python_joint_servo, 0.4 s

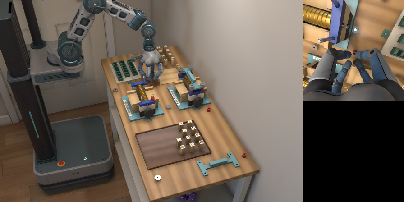R joints 69 -64 25 106 15 48 -80, 494 -256 68, -1 -17 -99, 44 88 -16, 23, tips 0 -22 157, 21 0 157, 0 21 157, -21 0 157. Torso joints 589. Base. Camera 154 -1562 1141, 19 71 -68, 97 -26 0
arm.servo_j([1.208, -1.110, 0.434, 1.850, 0.257, 0.833, -1.402])
arm.gripper.move(0.023)
arm.move_thumb(0.000, -0.022, 0.157)
arm.move_index(0.021, 0.000, 0.157)
arm.move_middle(0.000, 0.021, 0.157)
arm.move_ring(-0.021, 0.000, 0.157)
torso.move(0.589)
base.move(0.000, 0.000, 0.000)

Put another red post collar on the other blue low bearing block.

arm.servo_j([1.187, -0.968, 0.527, 1.712, 0.106, 0.983, -1.391])
arm.gripper.move(0.026)
arm.move_index(0.023, 0.000, 0.157)
arm.move_middle(0.000, 0.022, 0.158)
arm.move_ring(-0.023, 0.000, 0.157)
